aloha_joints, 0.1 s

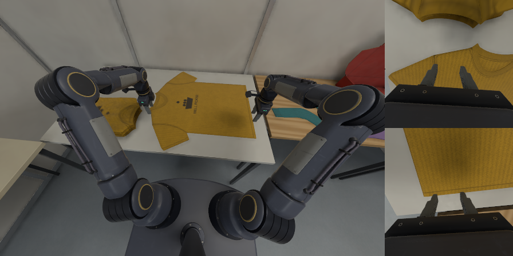R joints 11 38 7 78 -27 65 -82, 548 -303 95, -1 1 -100, 100 -4 -1, 51. L joints 11 37 5 79 -26 64 -82, 542 310 98, 0 0 -100, 100 6 0, 50. Torso joints 470. Base. Head 6 56. Camera 45 7 671, 55 6 -83, 10 -100 0
[0.189, 0.649, 0.079, 1.377, -0.446, 1.113, -1.436, 0.46, 0.201, 0.672, 0.117, 1.356, -0.464, 1.126, -1.437, 0.46, 0.470, 0.000, 0.000, 0.000, 0.099, 0.979]

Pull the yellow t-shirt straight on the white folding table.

[0.193, 0.669, 0.087, 1.359, -0.454, 1.106, -1.469, 0.46, 0.222, 0.688, 0.125, 1.328, -0.469, 1.124, -1.493, 0.46, 0.470, 0.000, 0.000, 0.000, 0.100, 0.979]
